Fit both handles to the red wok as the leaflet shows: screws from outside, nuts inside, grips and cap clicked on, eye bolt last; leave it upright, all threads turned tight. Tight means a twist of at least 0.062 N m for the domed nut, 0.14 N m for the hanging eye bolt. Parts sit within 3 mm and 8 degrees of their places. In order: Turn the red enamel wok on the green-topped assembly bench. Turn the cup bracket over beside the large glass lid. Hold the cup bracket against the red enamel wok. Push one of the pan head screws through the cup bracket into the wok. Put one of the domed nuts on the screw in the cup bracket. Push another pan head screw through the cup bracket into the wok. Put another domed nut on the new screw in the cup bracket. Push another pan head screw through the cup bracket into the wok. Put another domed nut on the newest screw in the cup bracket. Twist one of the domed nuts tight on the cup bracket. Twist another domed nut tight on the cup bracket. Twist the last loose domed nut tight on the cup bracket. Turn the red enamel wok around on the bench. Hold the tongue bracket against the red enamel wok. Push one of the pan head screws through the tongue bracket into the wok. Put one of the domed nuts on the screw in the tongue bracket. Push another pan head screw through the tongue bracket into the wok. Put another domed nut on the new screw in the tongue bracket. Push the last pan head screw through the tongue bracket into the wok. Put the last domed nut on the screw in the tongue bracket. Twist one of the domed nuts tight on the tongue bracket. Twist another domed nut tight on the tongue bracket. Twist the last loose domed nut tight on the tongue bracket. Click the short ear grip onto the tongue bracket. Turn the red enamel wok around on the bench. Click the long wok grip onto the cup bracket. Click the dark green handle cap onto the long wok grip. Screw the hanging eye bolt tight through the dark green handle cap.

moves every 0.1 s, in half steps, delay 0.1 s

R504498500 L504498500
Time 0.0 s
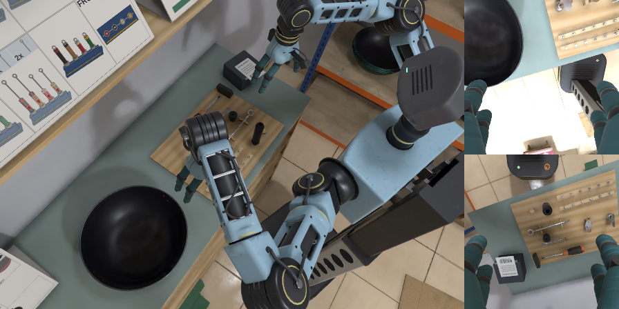C561 R546678413500600500421500439112t519434631i519566631m481566631r481434631e619636431 L498687336500600500579500561112t519566631i519434631m481434631r481566631e531651270

hold
hold
R504500498
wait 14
Rt500501500i500499500m500499500r500501500 L502498498500500502500t500499500i500501500m500501500r500499500
Rt500512500i500488500m500488500r500512500 L494492500505498508500t500488500i500512500m500512500r500488500
L484486503511496517500
Rt500511500i500489500m500489500r500511500 L471476506518494530500t500489500i500511500m500511500r500489500
Rt500511499i500490499m500490499r500510499 L461468507523492542500t500489500i500511500m500511500r500489500
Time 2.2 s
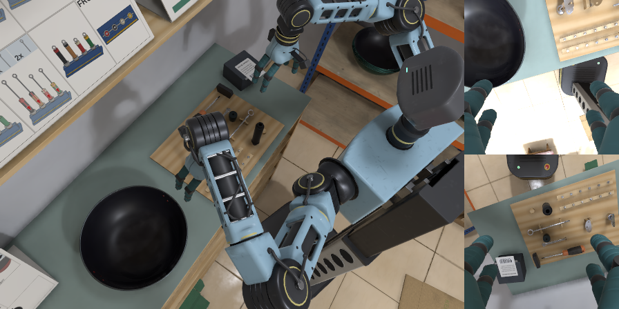C561 R546678414500600500421500439098t519444632i519557632m481557632r481443632e619636431 L497686336497600502579501561098t519557631i519442632m481442632r481558632e532651269

Rt500511497i500489499m500489499r500511499 L453462508528492548500t500489497i500511499m500511499r500489499
Rt500511492i500489495m500489495r500511495 L449458510530492553500t500489493i500511495m500511495r500489495
Rt500516484i500488488m500488488r500512488 L449458510532492553500t500486485i500511488m500511488r500489488
Rt500515483i500483482m500483482r500517482 L449456508532494553500t500485483i500517482m500517482r500483482
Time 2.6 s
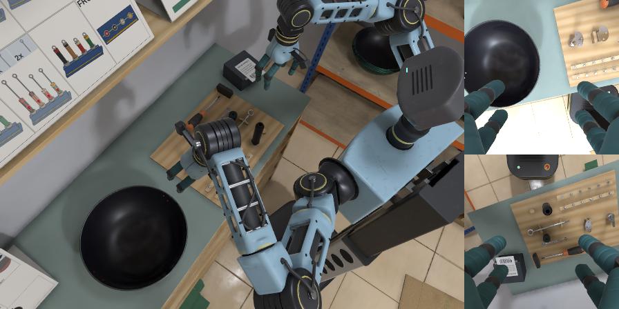C561 R546678413500600500421500439075t519455630i519547631m481547631r481453631e619636431 L490682338477596513575510565076t519545630i519453631m481453631r481547631e537653265

Rt500512487i500486484m500486484r500514484 L451452506530498555500t500487486i500515484m500515484r500486484
Rt500509492i500489488m500489488r500511488 L454448504528500556500t500491491i500511488m500511488r500489488
Rt500509496i500492493m500492493r500508493 L457444505526502556500t500497497i500504495m500504495r500496495
Rt500510498i500492496m500492496r500508496 L459444505523504558500t500498498i500502497m500502497r500497497
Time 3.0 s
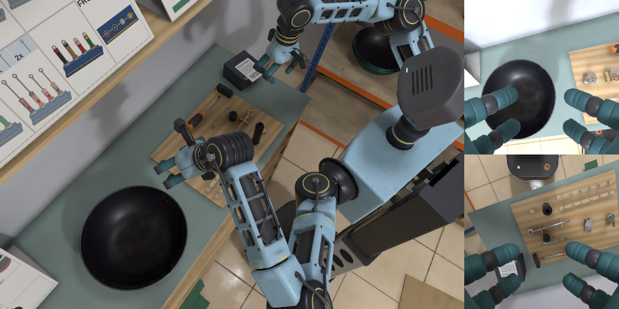C561 R546678413500600500421500439038t519474611i519528613m481528613r481472613e619636431 L480673339447580528568521570039t519527611i519472613m481472613r481529613e543657261

Rt500506499i500490498m500490498r500510498 L459442505521506558500i500502499m500502499r500498499e526538482
Rt500505500i500494499m500494499r500506499 L461442505519508560500t500494497i500509496m500509496r500491496e513554483
Rt500503500i500495500m500495500r500505500 L465444505517510560500t500498499i500504498m500504498r500496498e509558485
Rt500502500i500497499m500497499r500503499 L471444506515514561500t500501500i500500499m500500499r500500499
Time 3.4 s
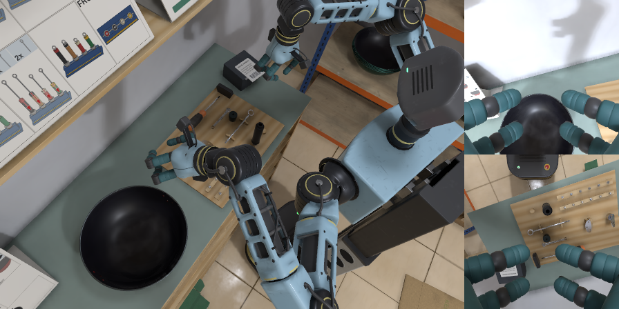C561 R546678413500600500421500439020t519483609i519519609m481519609r481481609e619636431 L472664340426556538562533571032t519524609i519475610m481475610r481524610e548663258

Rt500506496i500490494m500490494r500510494 L477444508511518561500t500503502
Rt500502499i500496498m500496498r500504498 L483446509509520563500t500502501i500497501m500497501r500503501
Rt500506497i500492495m500492495r500508495 L485446509507520563500
Rt500498502i500503503m500503503r500497503 L489450511503522564500
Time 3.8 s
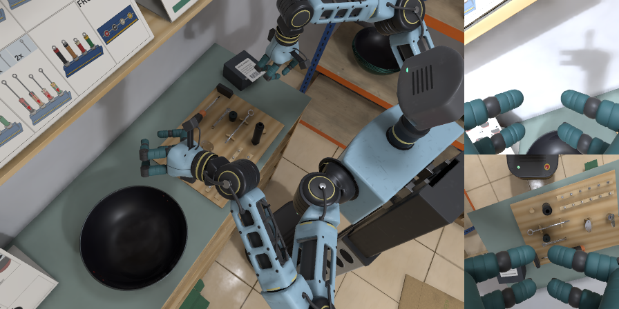C561 R546678413500600500421500439008t519488607i519512606m481512606r481488606e619636432 L467655342416526548554548569032t519524609i519476609m481476609r481524609e550671256

L495458514499526564500
L501468516493530564500
Rt500498501i500502502m500502502r500498502 L507476519489534563500
L508482521485534563500
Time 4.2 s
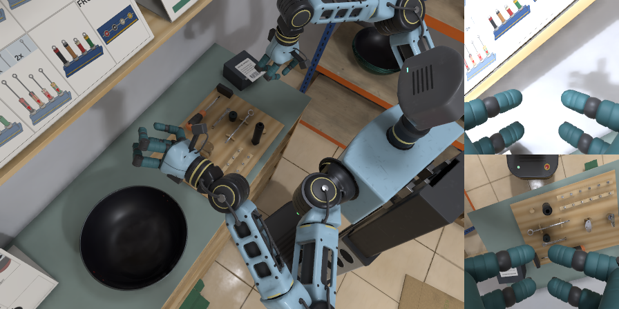C561 R546678413500600500421500439011t519486608i519514608m481514608r481486608e619636432 L465647344420497560544565562033t519525609i519475609m481475609r481525610e552677255

L510490523483536561500
L512498525479536559500
L516514525473538556500e500434506
L520528528468540552500e489432511
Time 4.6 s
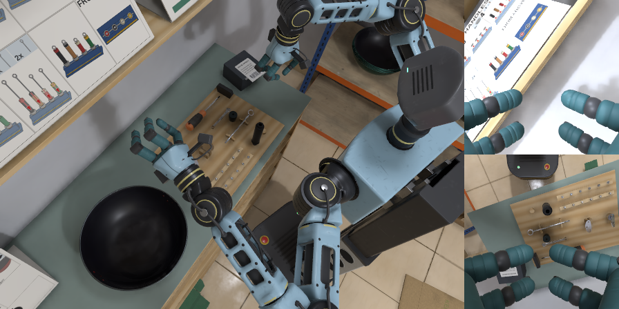C561 R546678413500600500421500439013t519485609i519515609m481515609r481485609e619636432 L466645348437479575529583548033t519525609i519475609m481475610r481525610e554674255

L524538528464542551500e477438516
L524544530462544549500
L520552526460542545500
L516562521457540539500
